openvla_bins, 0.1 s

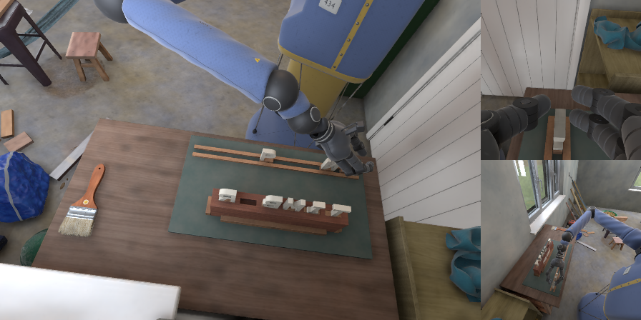R 356 -4 736, 78 36 51, -11 88 -46, 22, tips 0 -23 176, 15 21 178, -15 21 178. Base. Camera 736, 8 -45 -89

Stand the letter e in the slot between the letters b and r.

127 132 135 128 128 128 37 128 128 128 128 128 128 128 128 128 128 128 128
